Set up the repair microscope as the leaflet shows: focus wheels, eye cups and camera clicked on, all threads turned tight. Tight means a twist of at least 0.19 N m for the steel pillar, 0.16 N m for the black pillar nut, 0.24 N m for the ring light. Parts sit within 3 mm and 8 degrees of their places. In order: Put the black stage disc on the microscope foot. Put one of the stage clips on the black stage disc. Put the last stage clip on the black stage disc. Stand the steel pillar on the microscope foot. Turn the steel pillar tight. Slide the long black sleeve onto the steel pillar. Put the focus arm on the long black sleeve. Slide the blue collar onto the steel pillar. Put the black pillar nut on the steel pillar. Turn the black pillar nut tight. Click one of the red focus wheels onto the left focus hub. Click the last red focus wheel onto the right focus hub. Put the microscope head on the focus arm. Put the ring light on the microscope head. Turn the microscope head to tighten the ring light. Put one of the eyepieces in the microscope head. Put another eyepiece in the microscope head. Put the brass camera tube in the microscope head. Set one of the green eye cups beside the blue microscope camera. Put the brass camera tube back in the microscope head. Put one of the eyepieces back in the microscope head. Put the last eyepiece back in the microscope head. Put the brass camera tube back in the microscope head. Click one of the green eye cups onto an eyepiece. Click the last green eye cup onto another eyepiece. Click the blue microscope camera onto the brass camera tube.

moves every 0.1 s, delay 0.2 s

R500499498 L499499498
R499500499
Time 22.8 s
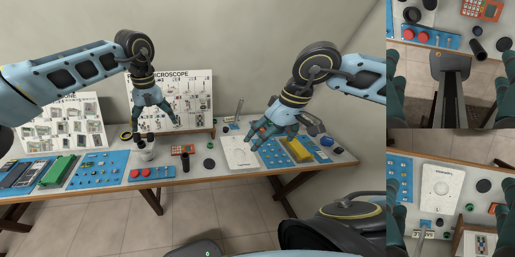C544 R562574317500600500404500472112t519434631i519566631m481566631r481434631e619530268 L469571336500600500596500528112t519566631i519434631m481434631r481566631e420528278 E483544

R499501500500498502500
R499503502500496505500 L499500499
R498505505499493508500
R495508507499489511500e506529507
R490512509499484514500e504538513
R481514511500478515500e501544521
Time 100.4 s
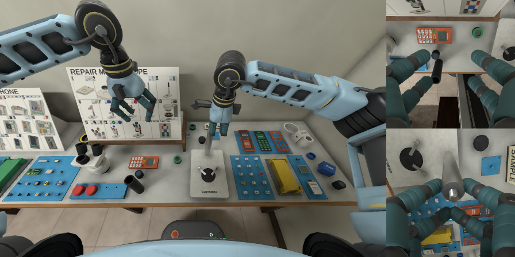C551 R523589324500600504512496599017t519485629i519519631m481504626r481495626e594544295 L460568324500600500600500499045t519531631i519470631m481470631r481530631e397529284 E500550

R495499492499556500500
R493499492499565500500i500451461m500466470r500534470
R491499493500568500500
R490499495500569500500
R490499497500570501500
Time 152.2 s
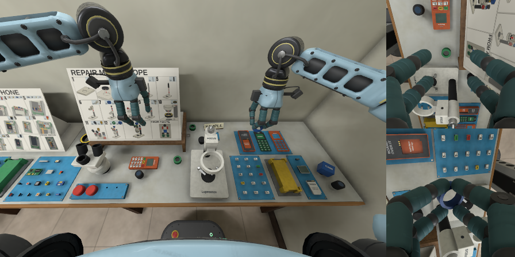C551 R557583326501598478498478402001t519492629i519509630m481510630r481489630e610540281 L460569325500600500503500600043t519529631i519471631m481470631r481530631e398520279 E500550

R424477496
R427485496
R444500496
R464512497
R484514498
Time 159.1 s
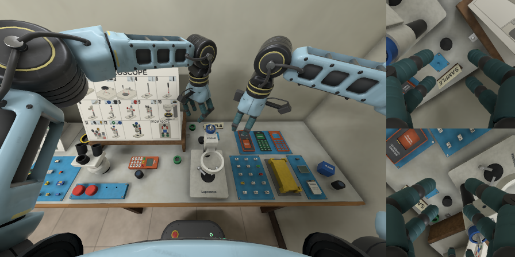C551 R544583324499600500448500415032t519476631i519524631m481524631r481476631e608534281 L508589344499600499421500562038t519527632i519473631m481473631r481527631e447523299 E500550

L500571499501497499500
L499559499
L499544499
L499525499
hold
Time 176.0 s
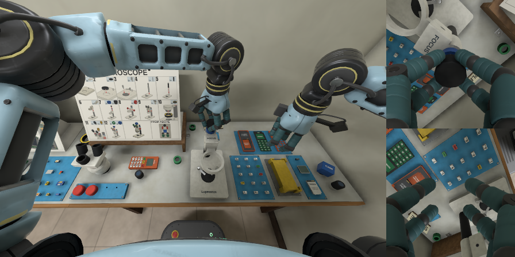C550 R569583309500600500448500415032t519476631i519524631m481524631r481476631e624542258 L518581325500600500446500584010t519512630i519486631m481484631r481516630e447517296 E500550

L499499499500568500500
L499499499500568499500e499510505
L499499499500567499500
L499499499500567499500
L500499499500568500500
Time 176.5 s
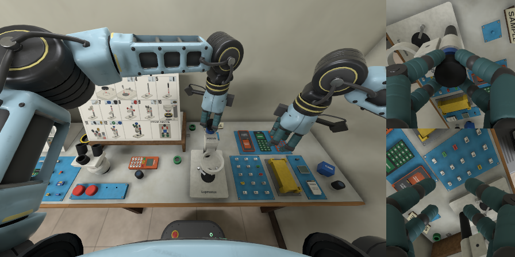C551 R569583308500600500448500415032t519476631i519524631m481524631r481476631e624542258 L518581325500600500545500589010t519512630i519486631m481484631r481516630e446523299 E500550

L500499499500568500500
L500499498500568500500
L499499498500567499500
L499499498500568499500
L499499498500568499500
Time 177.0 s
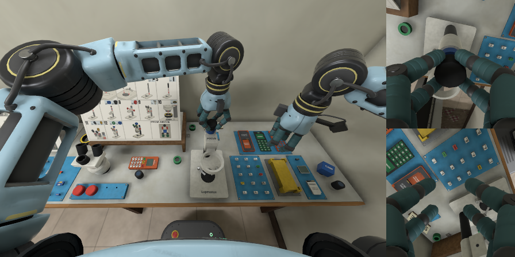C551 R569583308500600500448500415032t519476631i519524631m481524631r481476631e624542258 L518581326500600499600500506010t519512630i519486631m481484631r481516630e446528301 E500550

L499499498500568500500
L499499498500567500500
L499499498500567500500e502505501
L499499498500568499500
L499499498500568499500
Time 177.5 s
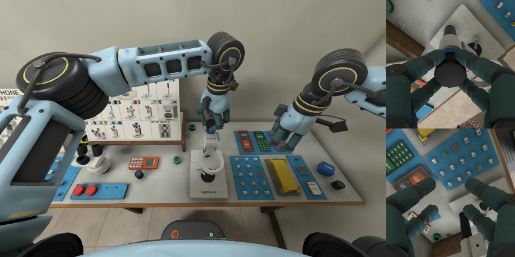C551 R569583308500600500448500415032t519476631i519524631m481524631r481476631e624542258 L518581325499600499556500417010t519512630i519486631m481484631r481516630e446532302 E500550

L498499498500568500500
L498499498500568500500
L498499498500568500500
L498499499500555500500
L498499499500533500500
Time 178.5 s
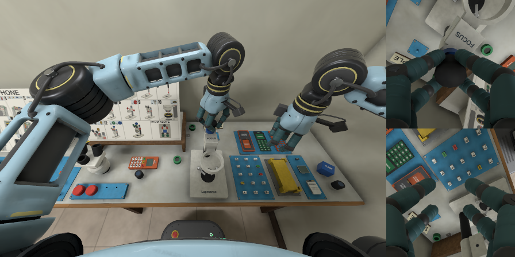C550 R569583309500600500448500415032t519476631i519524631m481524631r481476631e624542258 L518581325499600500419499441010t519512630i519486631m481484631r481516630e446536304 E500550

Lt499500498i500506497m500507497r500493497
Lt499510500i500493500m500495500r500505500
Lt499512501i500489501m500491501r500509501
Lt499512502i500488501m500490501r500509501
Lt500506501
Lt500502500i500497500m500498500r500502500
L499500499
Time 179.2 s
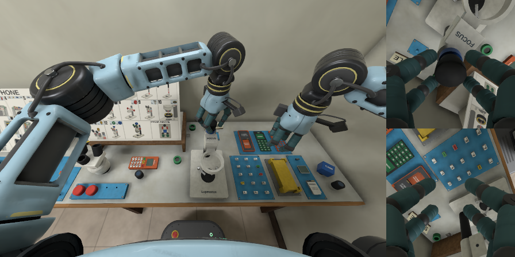C550 R569583309500600500448500415032t519476631i519524631m481524631r481476631e624542258 L518581325499600500419499441034t518525631i519476631m481475631r481525631e446536304 E500550

L499500499500492500500t500499500
L499500499500478500500
L499499499500460500500
L499499499500446500500e500493498
L499499499500437500500
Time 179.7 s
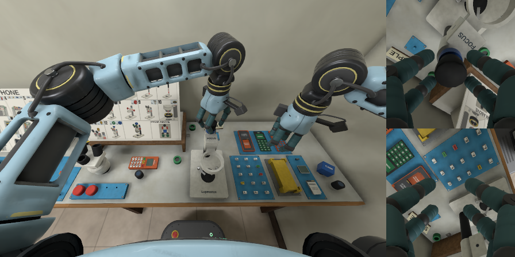C550 R569583309500600500448500415032t519476631i519524631m481524631r481476631e624542258 L519581325499600500429499429035t518525631i519474631m481474631r481526631e446536303 E500550

L499499499501433500500
L499499499500432500500
L499500500500432500500
L499500500500432500500
L499499499501432500500
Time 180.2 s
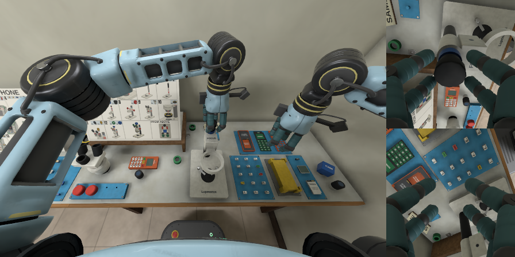C550 R569583309500600500448500415032t519476631i519524631m481524631r481476631e624542258 L519581325499600499519499402035t518525631i519474631m481474631r481526631e446533303 E500550

L498499499501432500500
L498499499500432500500
L498500499500432500500e500490497
L498500499500432500500
L499499499500432500500
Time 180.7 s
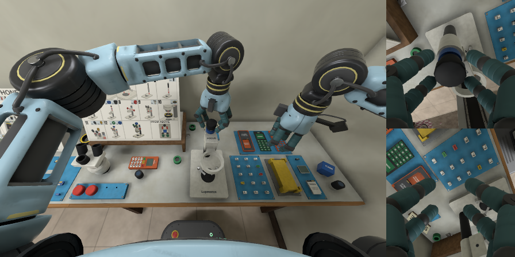C550 R569583309500600500448500415032t519476631i519524631m481524631r481476631e624542258 L519581326500600499594500467035t518525631i519474631m481474631r481526631e446530302 E500550

L499499499500432500500
L498499499500432500500
L498499498500432500500
L498499498500432500500
L499499498500432500500e504487494
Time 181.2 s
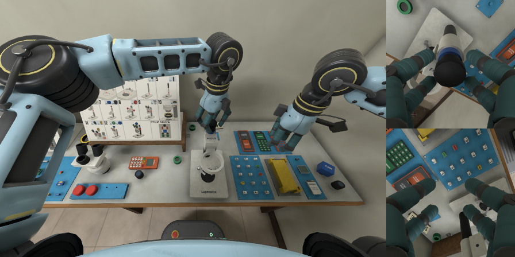C550 R569583309500600500448500415032t519476631i519524631m481524631r481476631e624542258 L518581326501600500576500565035t518525631i519474631m481474631r481526631e445526301 E500550

L499499498500432501500
L499499498500432500500
L499499498500432500500
L499500498500432500500
L499500499500432500500
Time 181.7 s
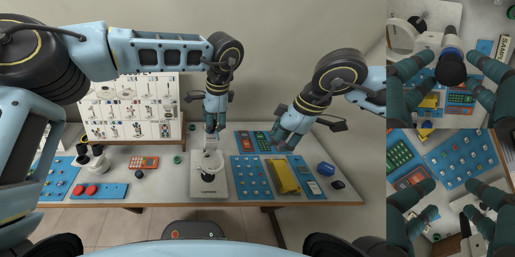C550 R569583309500600500448500415032t519476631i519524631m481524631r481476631e624542258 L518581325500600501481499598035t518525631i519474631m481474631r481526631e446520298 E500550

L499499499500432500500
L500499499500444500500
L499499499500466500500
hold
hold
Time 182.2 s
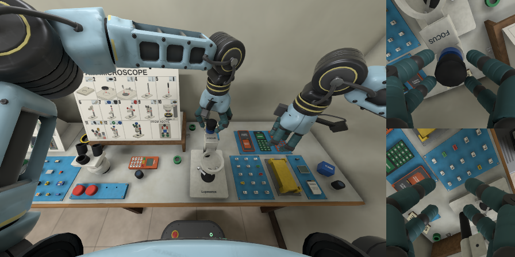C550 R569583309500600500448500415032t519476631i519524631m481524631r481476631e624542258 L518581325500600501409499541035t518525631i519474631m481474631r481526631e448515295 E500550

hold
hold
Lt500494500i500505500m500505500r500495500
hold
Lt500494500i500505500m500505500r500495500
Lt500494500i500505500m500505500r500495500
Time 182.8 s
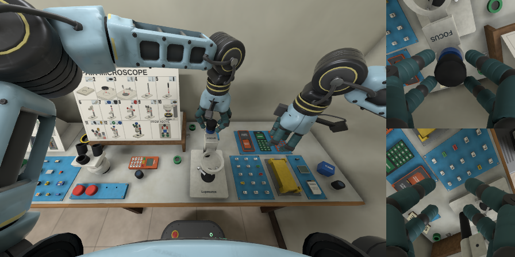C550 R569583309500600500448500415032t519476631i519524631m481524631r481476631e624542258 L518581325500600501406499535030t518522631i519476631m481476631r481524631e449514295 E500550

Lt500494500i500505500m500505500r500495500
Lt500494500i500505500m500505500r500495500
Lt500500499i500505500m500501500r500495500
Lt500496498i500505498m500506498r500496498
Lt500490496i500512495m500514495r500488495
Lt500485494i500519491m500521491r500481491
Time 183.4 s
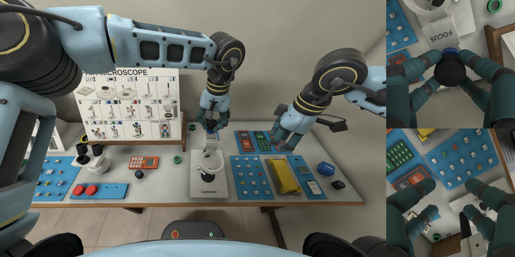C550 R569583309500600500448500415032t519476631i519524631m481524631r481476631e624542258 L518580325500600501406499535018t518516632i519483632m481481632r481517632e449514295 E500550

L499499498500508500500t500485494i500520491m500521491r500479491
L499499498500522500500
L499499499500540500500
L499499499500554499500t499488495i500517493m500518492r500482492
L499499499500563499500t499487495i500519492m500520491r500480491e496511507
L499499499500567500500
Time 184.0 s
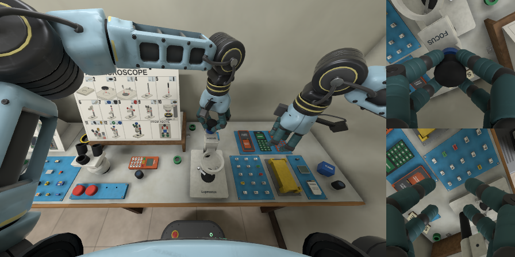C551 R569583308500600500448500415032t519476631i519524631m481524631r481476631e624542258 L518581325500600501417499555012t519513630i519485630m481484631r481516630e448516295 E500550

L499499499500568500500
L499499499500568500500
L499499499500568500500
L499499499500568499500
L499499499500568499500
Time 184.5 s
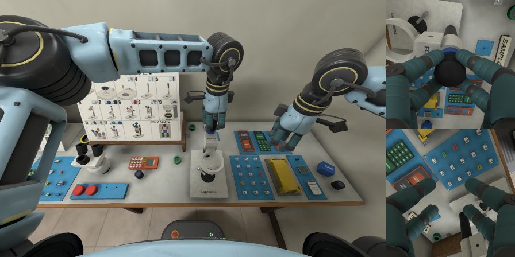C551 R569583308500600500448500415032t519476631i519524631m481524631r481476631e624542258 L518581325500600500502500600012t519513631i519485630m481484631r481516630e446521298 E500550

L499499499500569499500
L499499499501569500500
L499499499501568500500
L499499499500568500500e502507502
L499499499500568499500
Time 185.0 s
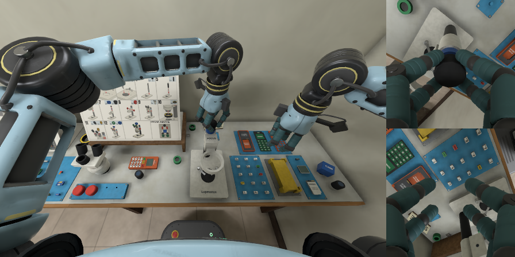C551 R569583308500600500448500415032t519476631i519524631m481524631r481476631e624542258 L518581326500600499588500548012t519513631i519485630m481484631r481516630e445527301 E500550

L499499499500568499500
L499499499500568499500
L499499499500569500500
L500499499500569500500
L500499498500568500500
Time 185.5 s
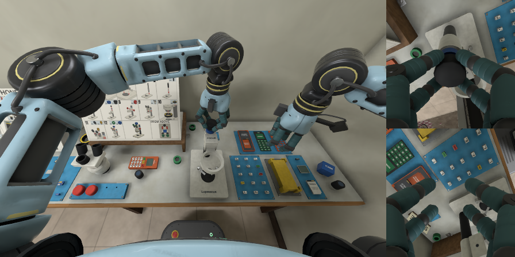C550 R569583309500600500448500415032t519476631i519524631m481524631r481476631e624542258 L518581326500600499586499448012t519513631i519485630m481484631r481516630e445530302 E500550

L499499498500568500500
L499499498500568500500
L499499499500569500500
L499499498500569500500
L499499498500568500500
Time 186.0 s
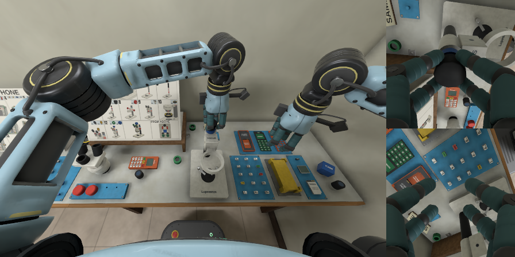C550 R569583309500600500448500415032t519476631i519524631m481524631r481476631e624542258 L519581325499600500498500400012t519513631i519485630m481484631r481516630e446534303 E500550

L499499499500556500500
L499499499500533500500e501500500
L499499499500514500500
hold
Lt499490496i501516493m501517493r501483493
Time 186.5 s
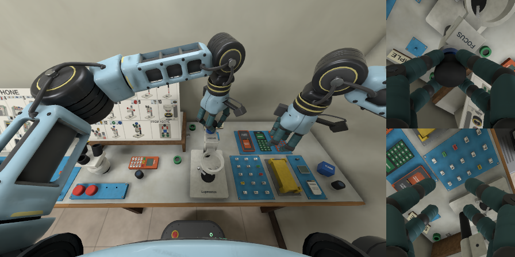C550 R569583309500600500448500415032t519476631i519524631m481524631r481476631e624542258 L519581325499600500420500439012t519513631i519485630m481484631r481516630e446536303 E500550

Lt499492497i501513495m501514494r501486495
Lt500496499i500507498m500507498r500493498
Lt500499500i500501500m500501500r500499500
Lt500502500i500498500m500498500r500502500
Lt500503500i500496500m500496500r500503500
Lt500510500i500491500m500491500r500509500
Lt499512500i500489500m500490500r500510500
Lt499508500i500494500m500494500r500506500
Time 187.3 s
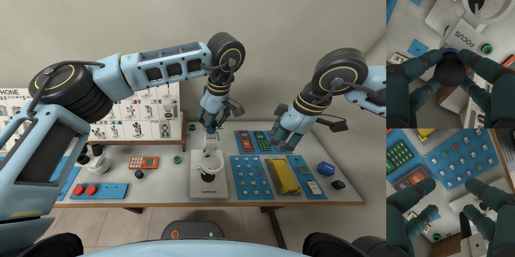C550 R569583309500600500448500415032t519476631i519524631m481524631r481476631e624542258 L518581325499600500419499442018t519516631i519482631m481481631r481519631e446536303 E500550

Lt500502500i500498500m500499500r500501500
L499500499500492500500
L499500499500477500500t500499500
L500499499500460500500
L499499499500445500500
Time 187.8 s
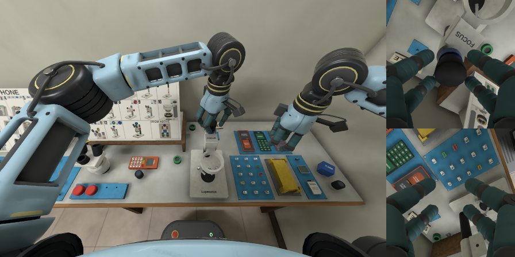C550 R569583309500600500448500415032t519476631i519524631m481524631r481476631e624542258 L518581325499600500420499440036t519526631i519474631m481474631r481526631e446536303 E500550

L499499499500436500500
L499500499500433500500
L499500499500432500500
L499499499501431500500e500491498
L498499499501431500500
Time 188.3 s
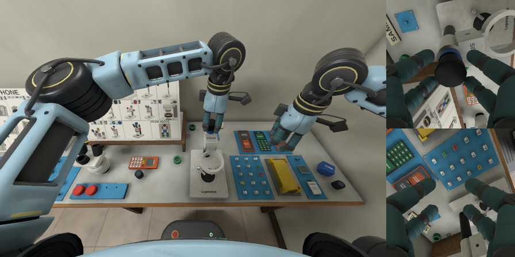C550 R569583309500600500448500415032t519476631i519524631m481524631r481476631e624542258 L519581325499600499488499401036t519526631i519474631m481474631r481526631e446534303 E500550

L498499499501431500500
L498500499500431500500
L499499499500431500500
L499499499500431500500
L498499499500431500500
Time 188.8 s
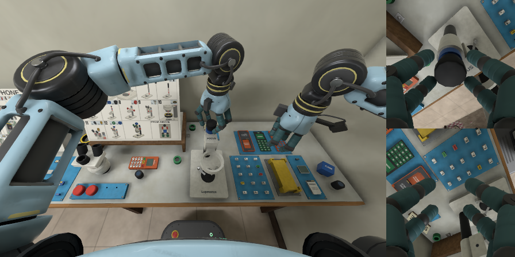C550 R569583309500600500448500415032t519476631i519524631m481524631r481476631e624542258 L518581325500600499580500441036t519526631i519474631m481474631r481526631e446531302 E500550

L498499499500431500500e500489496
L498500499500431500500
L498499498500431500500
L499499498500431500500
L499499499500431500500
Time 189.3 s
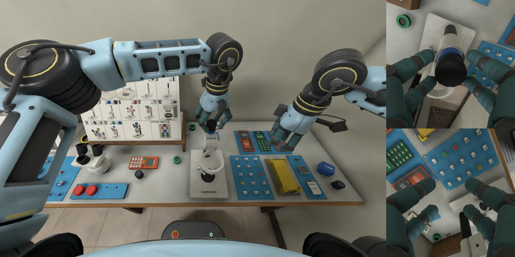C550 R569583309500600500448500415032t519476631i519524631m481524631r481476631e624542258 L518581326501600499591500541036t519526631i519474631m481474631r481526631e445527301 E500550

L499500498500432501500
L499500498500432501500
L499499498500431500500
L499499498500431500500e505486493
L499499498500431500500
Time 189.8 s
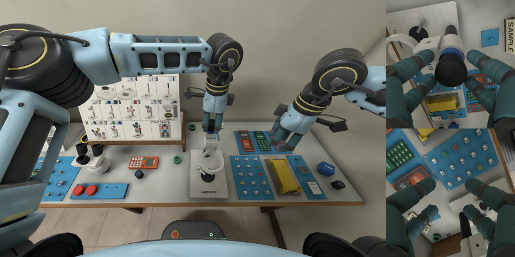C550 R569583309500600500448500415032t519476631i519524631m481524631r481476631e624542258 L518581325500600500509500600036t519526631i519474631m481474631r481526631e446522299 E500550

L499499498500431500500
L499499499500431500500
L499499499500444500500
L499499499500466500500
hold
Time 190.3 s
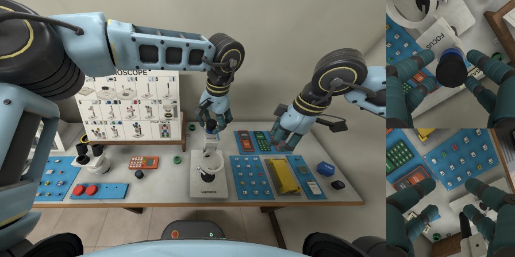C550 R569583309500600500448500415032t519476631i519524631m481524631r481476631e624542258 L518581325500600501417500556035t519526631i519474631m481474631r481526631e448516296 E500550

hold
hold
hold
Lt500495500i500505500m500505500r500495500
hold
Lt500494500i500505500m500505500r500495500
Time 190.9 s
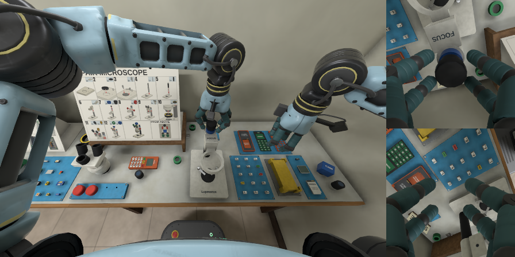C550 R569583309500600500448500415032t519476631i519524631m481524631r481476631e624542258 L518581325500600501404499530035t519525631i519474631m481474631r481525631e449514295 E500550

Lt500494500i500505500m500505500r500495500
Lt500494500i500505500m500505500r500495500
Lt500494500i500505500m500505500r500497500
Lt500499500i500505500m500501500r500500499
Li500505500
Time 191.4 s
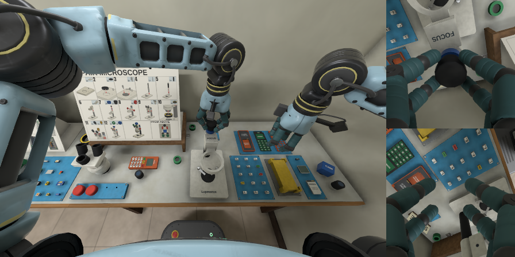C550 R569583309500600500448500415032t519476631i519524631m481524631r481476631e624542258 L518581325500600501405499530018t519516631i519482631m481481632r481519632e449514295 E500550

Lt500496498i500503499m500506498r500494498
Lt500489496i500510496m500514495r500485496
Lt500487495i500513494m500517493r500482494
Lt500489496i500513494
L499500499500508500500i500513494m500517493
L499499499500523500500
L499499499500540500500i500513494m500517493r500484494
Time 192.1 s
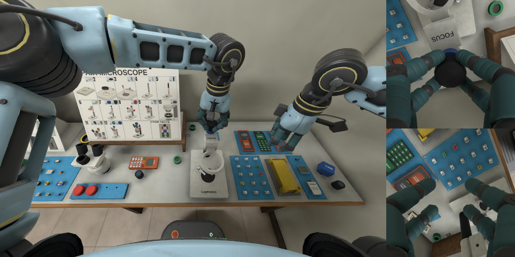C550 R569583309500600500448500415032t519476631i519524631m481524631r481476631e624542258 L518581325500600501405500530011t519513631i519486630m481483631r481517631e449514294 E500550

L499499499500555500500t499490496i500514494m500518493r500483493
L499499499500564500500t499488495i500516493m500520492r500481492
L499500499500568499500t499487495i500518492m500522491r500479491
L499499499500569499500
L499499499500569500500
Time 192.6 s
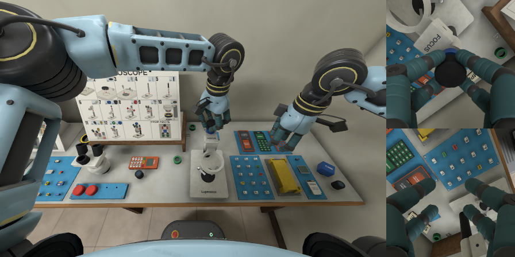C550 R569583309500600500448500415032t519476631i519524631m481524631r481476631e624542258 L518581325500600501439499580010t519513631i519486630m481483631r481517631e447518297 E500550

L499499499500569500500e499511505
L500500499500569500500
L500500499500569500500
L500500498500569500500
L500499498500569500500
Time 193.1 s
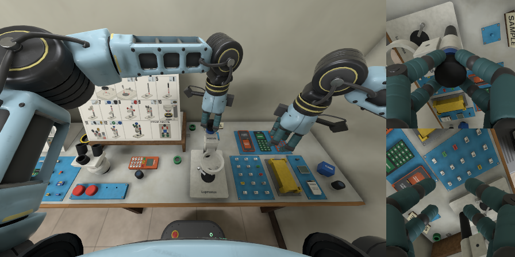C551 R569583308500600500448500415032t519476631i519524631m481524631r481476631e624542258 L518581325500600500540500592010t519512630i519487630m481483631r481517631e445523299 E500550

L500500498500569499500
L500500498500569499500
L500500497500569500500
L500500497500569500500
L499499497500569500500e502506502
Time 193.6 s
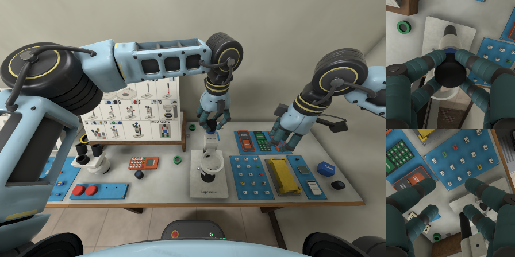C551 R569583308500600500448500415032t519476631i519524631m481524631r481476631e624542258 L518581325501600499599500510009t519512630i519487630m481483631r481517631e445529301 E500550

L499499497500569500500
L499500497500569500500
L499500497500569499500
L498500498500569499500
L498500498500569500500
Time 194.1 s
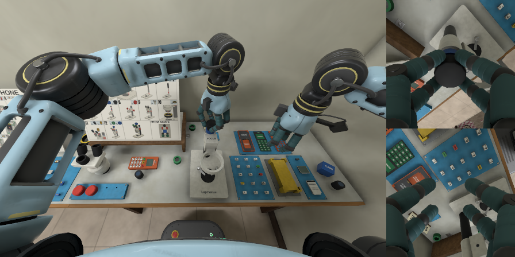C551 R569583308500600500448500415032t519476631i519524631m481524631r481476631e624542258 L519581325499600499558500418009t519512630i519487630m481483631r481516631e446532302 E500550

L498500498500569500500
L498500498500569500500
L498500498500569500500
L498500498500556500500
L499499498500534500500
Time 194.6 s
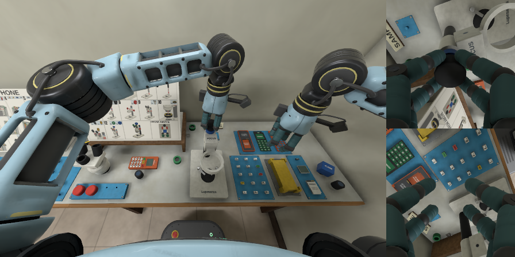C550 R569583308500600500448500415032t519476631i519524631m481524631r481476631e624542258 L518581325499600500457500410009t519512630i519487630m481483631r481517631e445535303 E500550

hold
hold
hold
hold
hold
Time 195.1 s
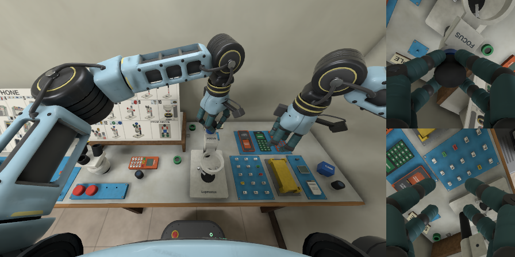C551 R569583308500600500448500415032t519476631i519524631m481524631r481476631e624542258 L519581325499600501419500442009t519512630i519487630m481483631r481517631e446537304 E500550

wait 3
L499499498t500490495i500515493m500519492r500482492
Lt500499498i500505497m500509496r500492496
Lt499510500i500492500m500496499r500504499
Lt499513501i500488501m500492500r500509500
Lt499513501i500487501m500491500r500509501
Lt500506501m500492501
L499500499i500497500m500497500r500502500
hold
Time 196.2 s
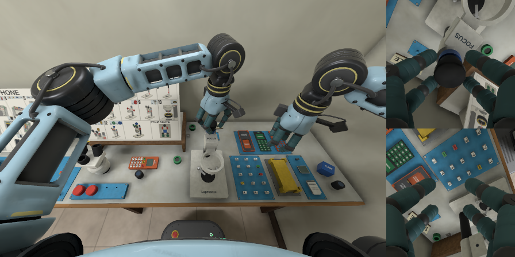C550 R569583308500600500448500415032t519476631i519524631m481524631r481476631e624542258 L519581325499600501419500442034t518525631i519475631m481475631r481525631e446537304 E500550

L498500499500492500500m500501500
L499500499500477500500
L499499499500459500500m500501500
L499499499500444500500e501492498
L499499499500436500500
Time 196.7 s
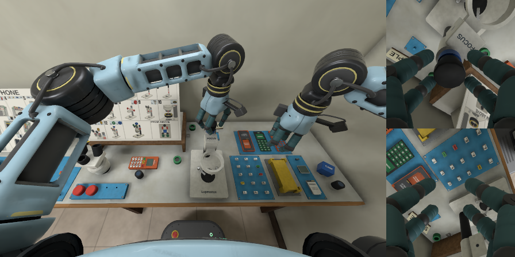C550 R569583309500600500448500415032t519476631i519524631m481524631r481476631e624542258 L519581325499600500429500429036t519526631i519474631m481474631r481526631e446537304 E500550

L499499500500432500500
L499499500500430500500
L498499500500430500500
L498499499500430500500
L499500499500430500500
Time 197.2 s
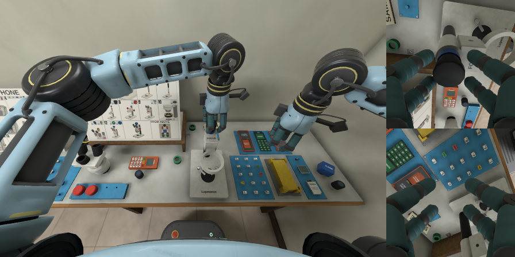C550 R569583309500600500448500415032t519476631i519524631m481524631r481476631e624542258 L519581325499600499521499402036t519526631i519474631m481474631r481526631e446533303 E500550

L499500499501430500500
L498499499501430500500
L498499499500430500500
L498499499500430500500e500488496
L498499499500430500500
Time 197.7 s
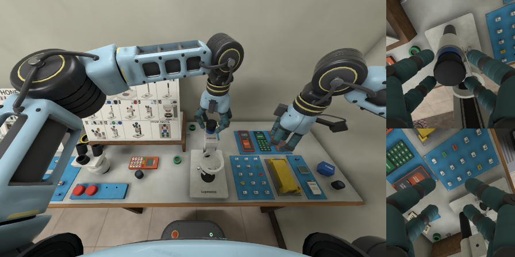C550 R569583309500600500448500415032t519476631i519524631m481524631r481476631e624542258 L518581325500600499596500472036t519526631i519474631m481474631r481526631e445531302 E500550

L499499499500430500500
L499500498500430500500
L498500498500430500500
L498500498500430500500
L498499498500430500500
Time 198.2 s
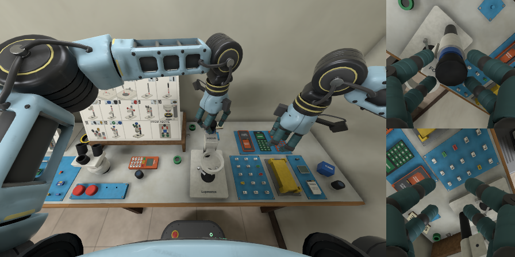C550 R569583309500600500448500415032t519476631i519524631m481524631r481476631e624542258 L518581325501600500570500571036t519526631i519474631m481474631r481526631e445526301 E500550

L499499498500430500500
L499499498500430500500
L499499499500430500500e507486493
L499499499500430500500
L499499499500430500500
